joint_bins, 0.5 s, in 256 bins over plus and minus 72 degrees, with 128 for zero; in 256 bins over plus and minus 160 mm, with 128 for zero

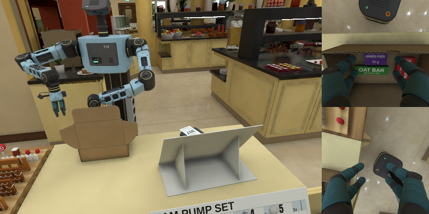R joints 64 65 -83 128 71 -84 -146, 361 -215 976, 0 0 -100, -87 -49 0, 47, tips 18 -32 131, 19 32 131, -19 31 131, -19 -31 131. L joints 58 22 -86 84 60 -79 -12, 449 53 867, 0 0 -100, -24 97 0, 83, tips 18 50 131, 19 -50 131, -19 -49 131, -19 50 131. Torso joints 809. Base. Camera 1320 509 1491, -89 -11 -44, -11 99 -3

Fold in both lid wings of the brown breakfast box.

128 128 128 128 128 128 128 108 128 128 128 128 128 128 128 128 128 128 128 128 133 131 130 135 133 122 131 190 128 128 128 128 128 128 128 128 128 128 128 128 128 128 128 128
